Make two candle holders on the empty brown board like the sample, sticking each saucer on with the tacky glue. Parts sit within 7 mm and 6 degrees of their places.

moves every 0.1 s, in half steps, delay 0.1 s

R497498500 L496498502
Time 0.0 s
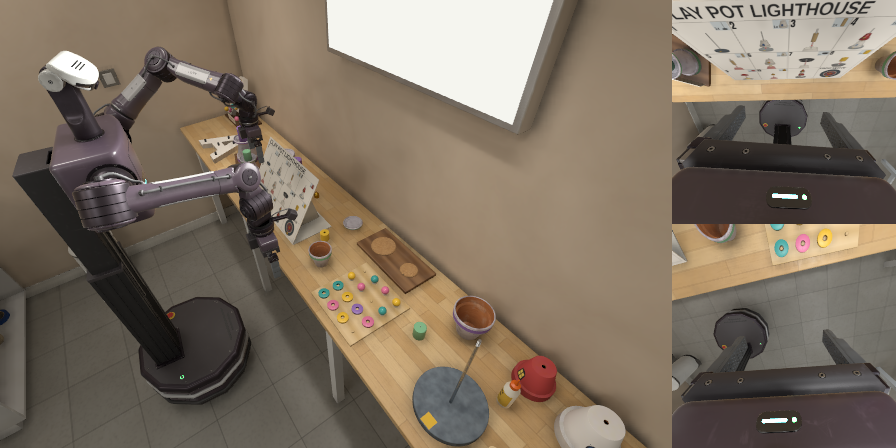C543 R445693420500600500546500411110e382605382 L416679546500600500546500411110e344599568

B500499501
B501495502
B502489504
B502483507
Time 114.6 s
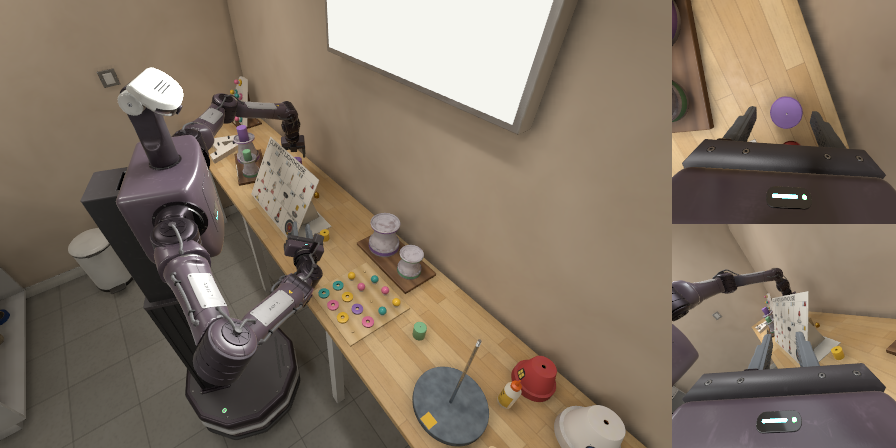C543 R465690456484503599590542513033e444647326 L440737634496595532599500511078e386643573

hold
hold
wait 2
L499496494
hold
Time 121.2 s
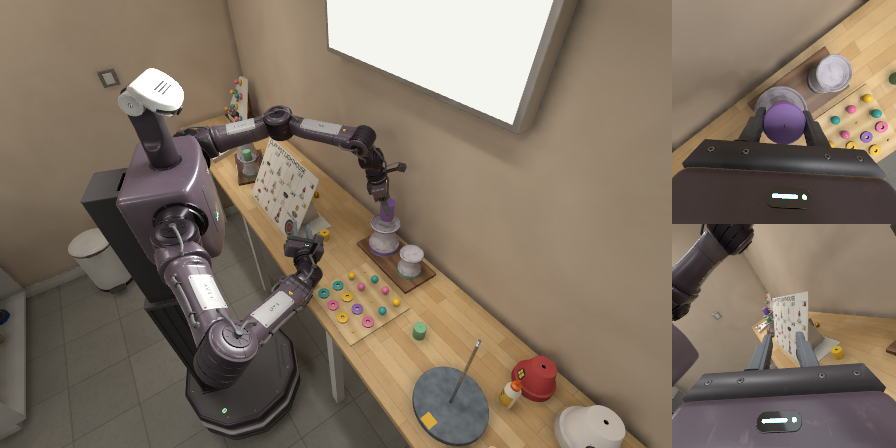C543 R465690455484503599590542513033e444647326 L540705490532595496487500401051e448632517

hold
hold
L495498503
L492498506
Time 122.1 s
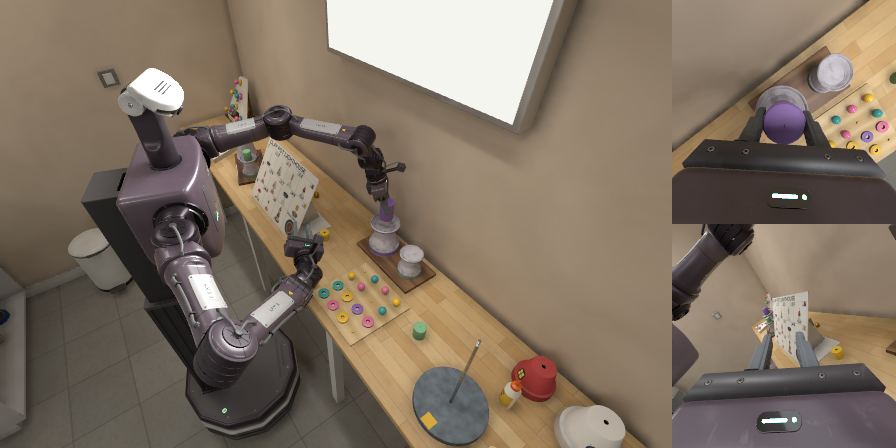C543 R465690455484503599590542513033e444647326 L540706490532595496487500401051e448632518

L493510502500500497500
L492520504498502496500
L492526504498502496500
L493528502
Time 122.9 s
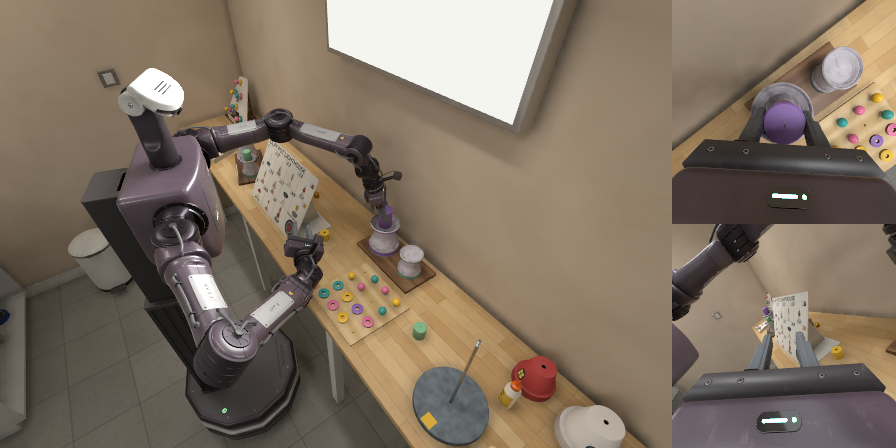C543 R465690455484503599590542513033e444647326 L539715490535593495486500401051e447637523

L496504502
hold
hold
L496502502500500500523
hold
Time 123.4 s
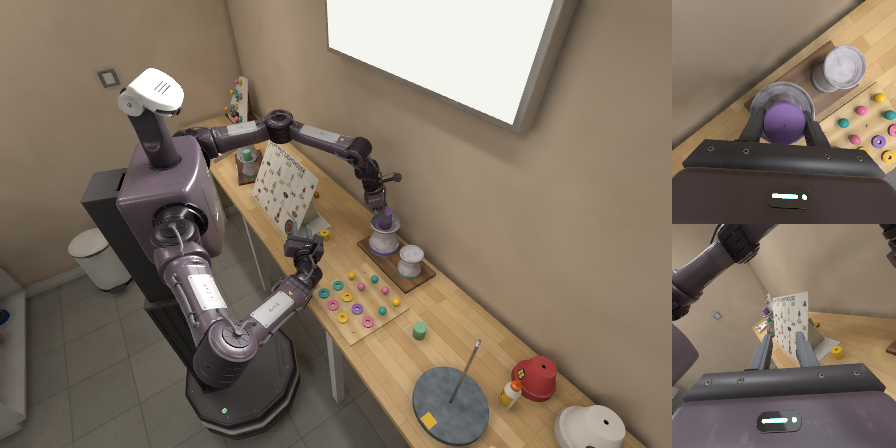C543 R465690455484503599590542513033e444647326 L539716491535593495486500401051e447638523

hold
hold
hold
hold
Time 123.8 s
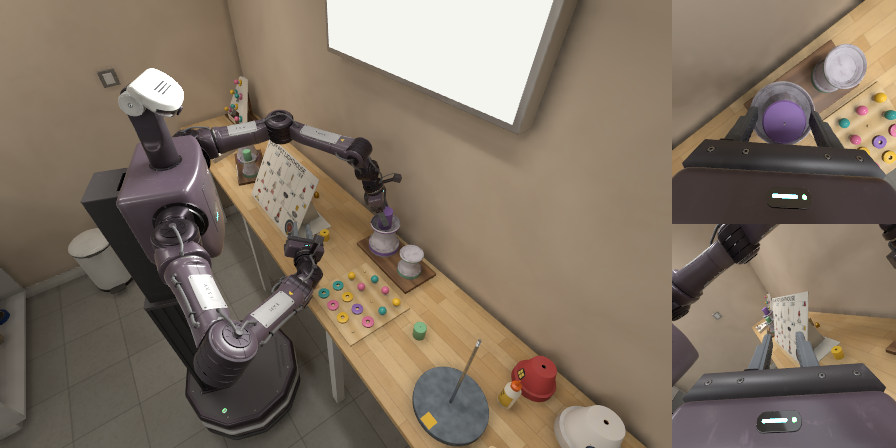C543 R465690455484503599590542513033e444647326 L539717491535594495486500401074e447638522

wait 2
R508504496497504500533 L494490501
R520510491493510502500 L493480502
R542518480485518506500 L490462502
R564528470478524508500 L486446501498500499536
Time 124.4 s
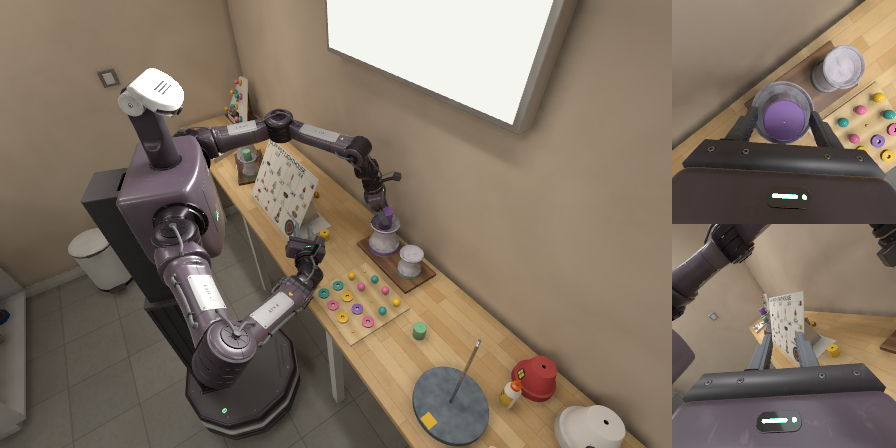C543 R467691454487505599590543509035e443647326 L539714491535593495486500401074e446637523

R579538461472530508500 L482434500e492462509
R588544454470536508500 L476430498
R589544449468538510500 L471428491
R590544448467536512500 L466434488
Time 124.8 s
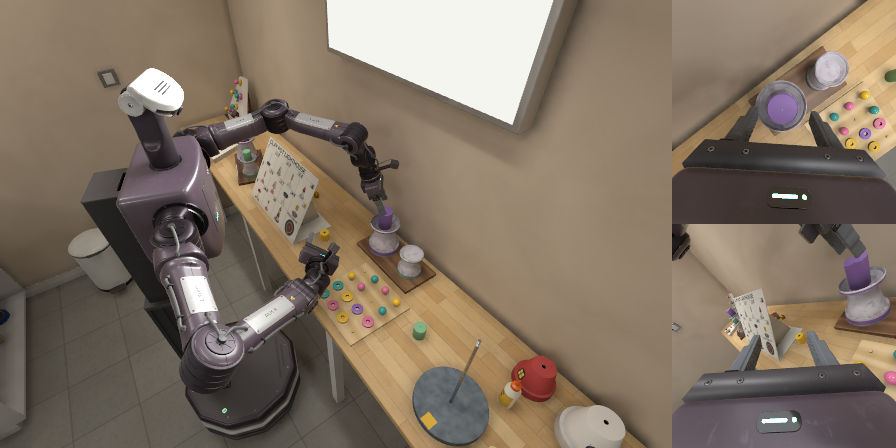C543 R485700446509525597585548480066e438645323 L536701490536593495486500401074e444629527

R590544445468536510500 L459448490e488468511
R589544444467538509500 L453464497500500503500e483468517
R584544443467538509500 L450486507e481478526
R584544443468536510500 L452502517500500503500
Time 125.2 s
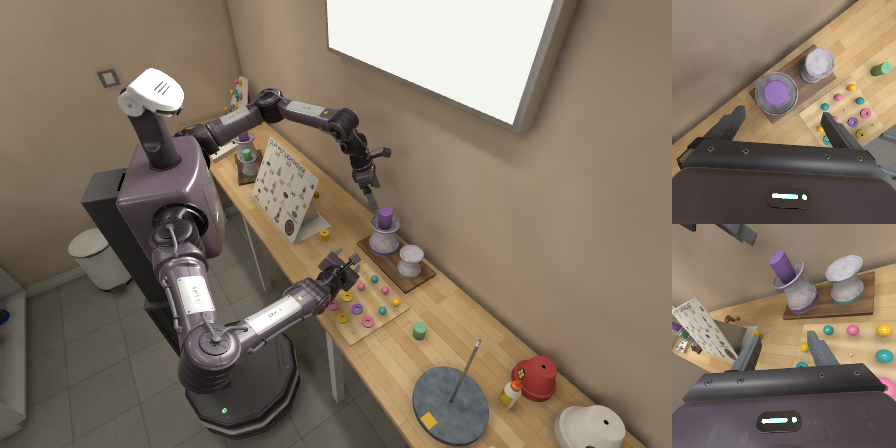C543 R503709434529546584573547450066e438644323 L529690488536593495486500401110e440622531

R584544443467536512500 L463510519
R583542441467538512500e553488533 L477510515
R582540438468538510500e558484543 L488506508
R582542436468536510500
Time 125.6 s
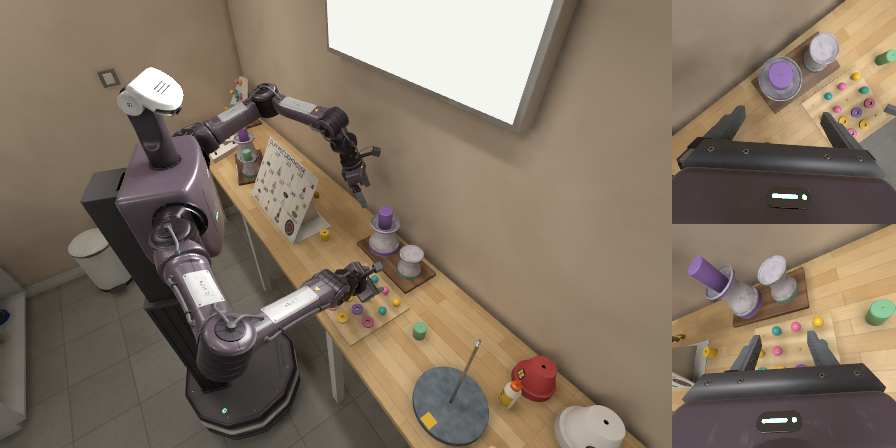C543 R524720420546569556548534419066e446642328 L520691491534594495486500401110e436621538

R578542435467536509500
R575540435467536509500
R568542440471534510500
R559546448475530508500e559508573
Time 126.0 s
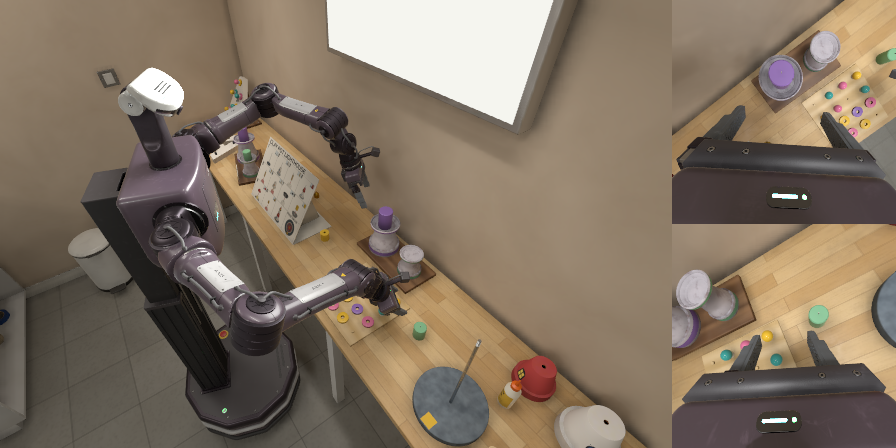C543 R543730405551583523521514403066e459641339 L519691491534594495486500401110e436621538

R545548462482522506500
R530544476487512503500
R515536489493506502500
R505520497
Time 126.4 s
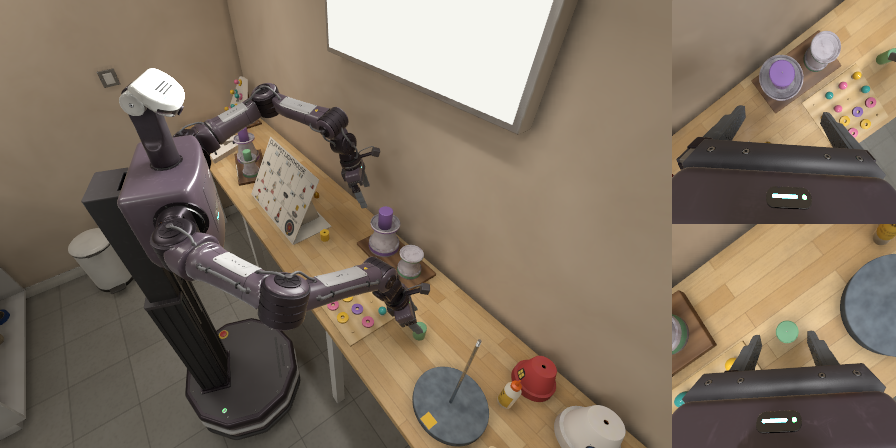C543 R554740396549587502504501400066e468644352 L520691491534594495486500401110e436621538

R499508502
hold
hold
hold
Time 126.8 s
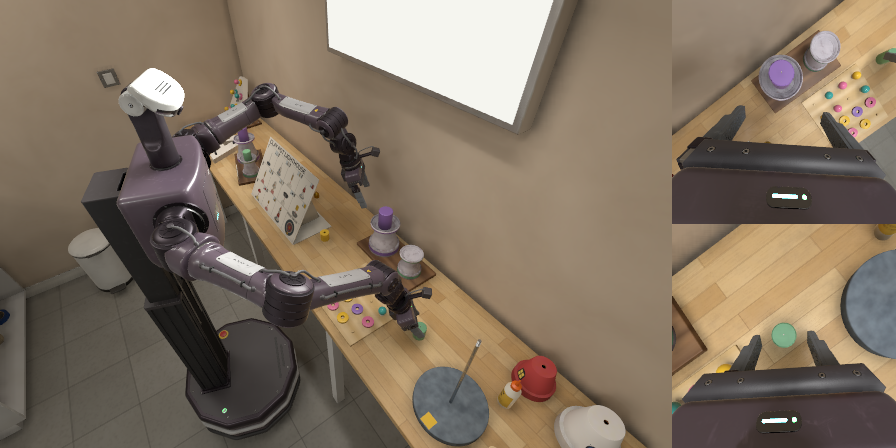C543 R555743395549587501503500400066e469645354 L519691491534594495486500401110e436621538

hold
hold
R496498502 L499500502
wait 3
R499502502
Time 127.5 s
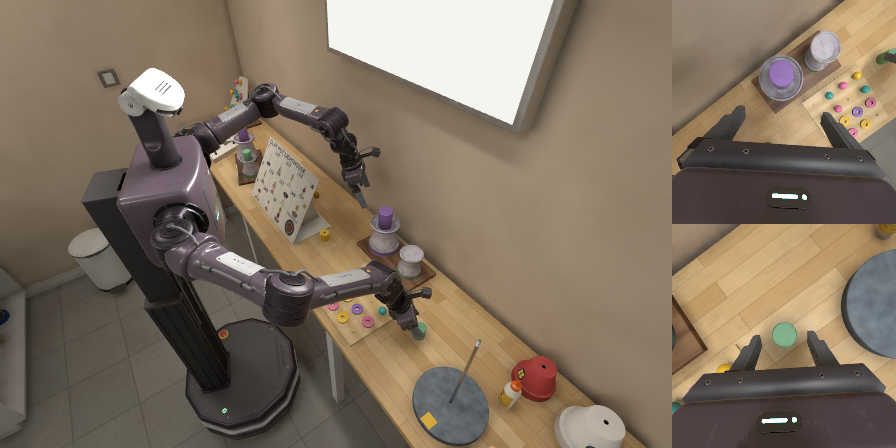C543 R555744395549587501503500400066e469645354 L520691491534594495486500401110e436622538

R502506501
R506516502
R509524502500498500500
R509526502
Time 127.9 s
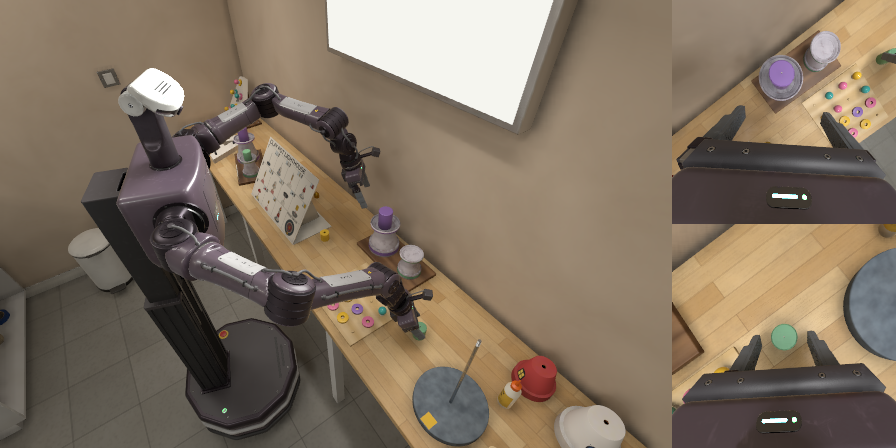C543 R557747395549587501503500400066e469647355 L520691491534594495486500401110e436622538

R506522499500500500467
R503514503
R499506502
R497500500
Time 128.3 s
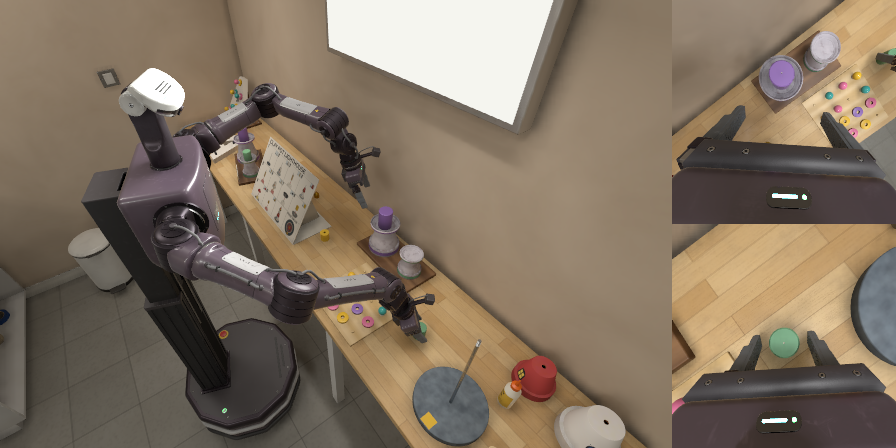C543 R558752395549587502503500400066e471650358 L520691491534594495486500401110e436622538

R497498500
hold
hold
hold
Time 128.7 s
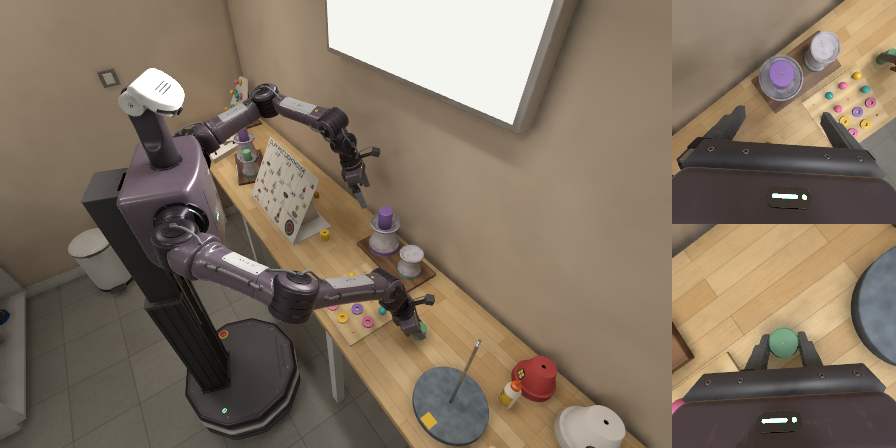C543 R558752395549587502503500400039e471651358 L520691491534594495486500401110e436622538

hold
R499490502
R497478503e503488505
R496462507500498497500e501478498
R496448515498494499500
R499438533500488500500
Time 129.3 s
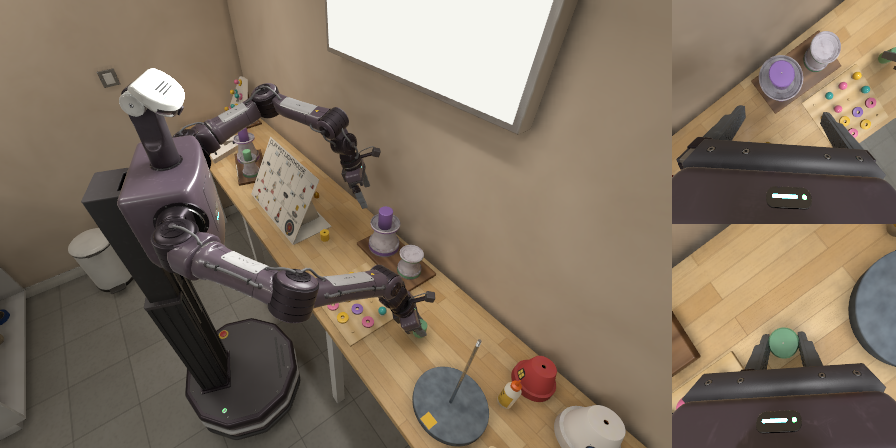C543 R558748396549587502504500400039e470648357 L520691491534594495486500401110e436622538

R498434556500482500500
R499436577500478500500
R500442591500472500500e520474542
R499446598500470500500
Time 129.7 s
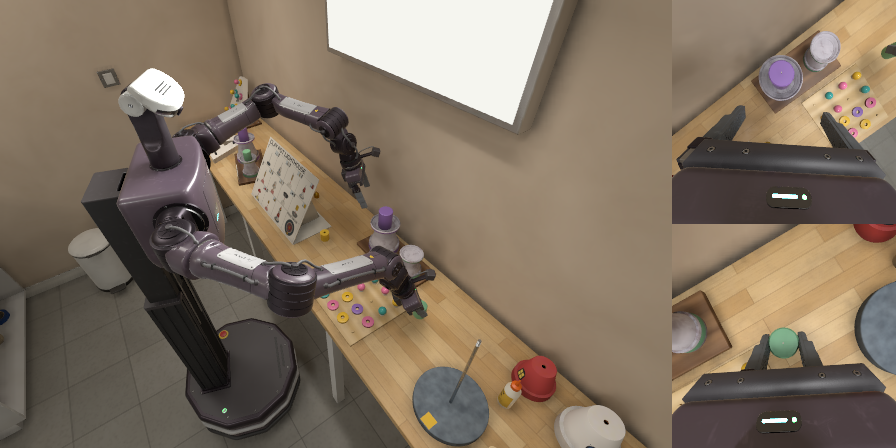C543 R559734407549587508517500401039e471642358 L520691491534594495486500401110e436622538

R498448600500470500500
R498450600500470500500
R501452599500470500500
R498458602500470500500e515486572
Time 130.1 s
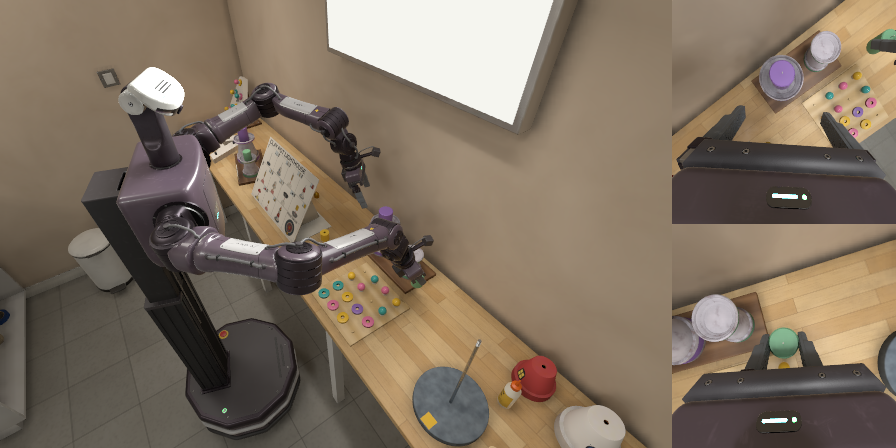C543 R559724426546587518537500407039e475637368 L520691491534594495486500401110e436621538

R498466600500470500500e513488578
R499478592501474498500e510496576
R496490580501478498500e507506570
R495498556498484499500e504514558
